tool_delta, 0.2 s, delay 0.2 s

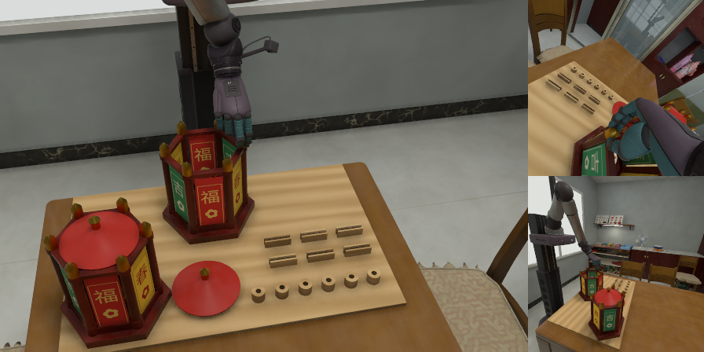R -49 742 985, 1 100 -2, 19 -3 -98, 15, tips 14 31 124, 24 62 126, 6 61 125, -10 41 61, -22 40 55. Base. Camera 1756, 0 65 76, 100 0 0

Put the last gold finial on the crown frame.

R500510454499500500519t501488500i500512500m500512500r500500502l500500502
